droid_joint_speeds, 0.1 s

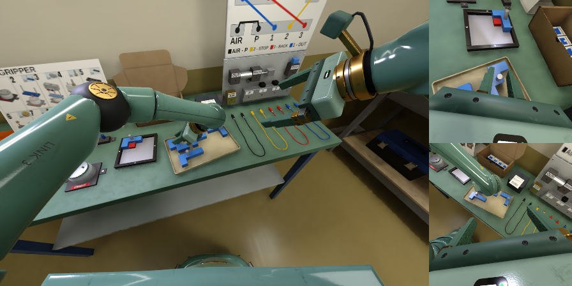R joints 76 58 -40 137 -129 94 -21, 435 -153 304, 54 51 -67, 82 -48 29, 110. L joints 99 -2 -125 65 122 -123 10, 553 147 56, 14 73 -67, 98 -18 1, 28. Torso joints 317. Base. Camera 152 -2 498, 64 -1 -76, -2 -100 0

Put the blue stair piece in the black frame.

[0.00, 0.00, 0.00, 0.00, 0.00, 0.00, 0.00, 0.00, -0.07, 0.00, -0.01, -0.04, -0.08, 0.05, -0.03, 0.75, 0.000, 0.000, 0.000, 0.00]
